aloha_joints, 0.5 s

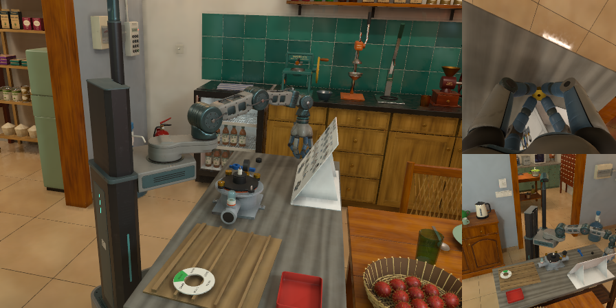R joints 20 -20 70 35 22 77 50, 740 -112 47, -6 -8 -99, 32 -95 6, 20, tips 0 -20 156, 20 0 156, 0 20 157, -19 0 157. Torso joints 580. Base. Camera -637 -1403 705, 56 76 -34, 81 -58 3
[0.357, -0.348, 1.229, 0.604, 0.383, 1.352, 0.869, 0.13, 0.000, -0.020, 0.156, 0.020, 0.000, 0.156, 0.000, 0.020, 0.157, -0.019, 0.000, 0.157, 0.580, 0.000, 0.000, 0.000]

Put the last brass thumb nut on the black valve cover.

[0.323, -0.313, 1.209, 0.609, 0.424, 1.368, 0.827, 0.03, 0.000, -0.007, 0.150, -0.001, 0.000, 0.145, 0.000, -0.001, 0.145, 0.002, 0.000, 0.145, 0.580, 0.000, 0.000, 0.000]
